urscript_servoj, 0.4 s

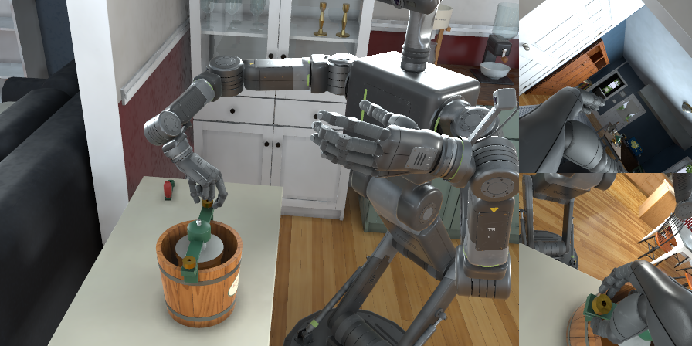R joints 88 37 -96 70 127 -88 -102, 473 -191 241, 0 1 -100, -65 76 0, 37, tips 15 21 124, 23 72 125, 7 73 125, -10 40 66, -21 40 59. L joints 52 38 13 101 84 -64 72, 505 302 679, 25 -96 16, -96 -27 -11, 96, tips 15 12 123, 21 -106 124, 4 -106 125, -13 -107 122, -28 -104 102. Torso joints 338. Base. Camera 990 786 964, -49 -71 -50, -83 55 4
servoj([1.5307, 0.6511, -1.6800, 1.2153, 2.2227, -1.5307, -1.7750]) # right
rq_move(157) # right
set_thumb([0.015, 0.021, 0.124]) # right
set_index([0.023, 0.072, 0.125]) # right
set_middle([0.007, 0.073, 0.125]) # right
set_ring([-0.010, 0.040, 0.066]) # right
set_little([-0.021, 0.040, 0.059]) # right
servoj([0.9021, 0.6582, 0.2256, 1.7591, 1.4645, -1.1151, 1.2601]) # left
rq_move(0) # left
set_thumb([0.015, 0.012, 0.123]) # left
set_index([0.021, -0.106, 0.124]) # left
set_middle([0.004, -0.106, 0.125]) # left
set_ring([-0.013, -0.107, 0.122]) # left
set_little([-0.028, -0.104, 0.102]) # left
set_torso([0.338])
set_base([0.000, 0.000, 0.0000])

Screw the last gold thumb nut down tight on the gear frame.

servoj([1.5564, 0.5281, -1.7227, 1.0972, 2.1845, -1.7302, -2.0773]) # right
rq_move(158) # right
set_middle([0.006, 0.073, 0.125]) # right
servoj([0.9068, 0.6601, 0.2242, 1.7599, 1.4641, -1.1164, 1.2641]) # left
set_torso([0.336])
set_base([0.000, 0.000, -0.0001])
